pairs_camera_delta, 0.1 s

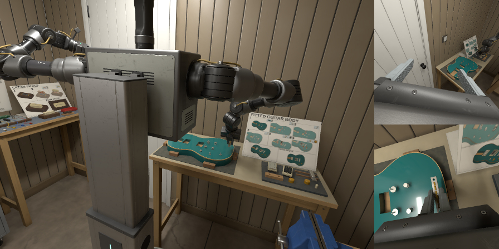R 268 111 1110, 14 65 75, 93 17 -32, 13. L -517 -414 1061, 82 17 55, 39 54 -74, 110. Base. Camera 1422, 6 -94 -33

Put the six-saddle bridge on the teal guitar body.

R: position x=-62 y=-13 z=+27 rotation rx=-0.5 ry=+0.1 rz=-0.1 grip=-13 | L: position x=+0 y=+0 z=+0
